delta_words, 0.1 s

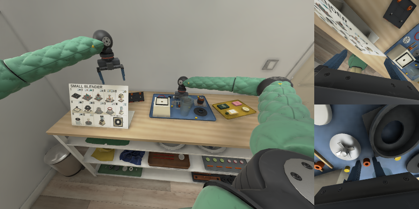R 200 577 728, -5 97 -24, 98 0 -19, 34. L -266 277 598, 0 100 0, 91 0 42, 110. Base. Camera 598, 0 62 79, 100 0 0

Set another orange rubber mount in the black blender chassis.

R left 1 near 1 close 19 L right 0 B500500500
